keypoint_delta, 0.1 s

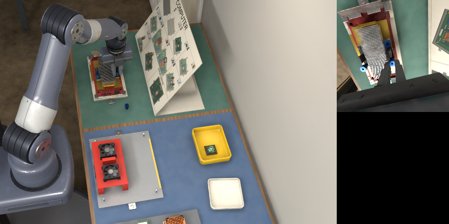R -113 1391 1216, 0 100 -1, 96 0 29, 13. Base. Camera 2269, 5 80 60, 100 -6 0

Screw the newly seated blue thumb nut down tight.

R498500500502499516495499484 B500500500
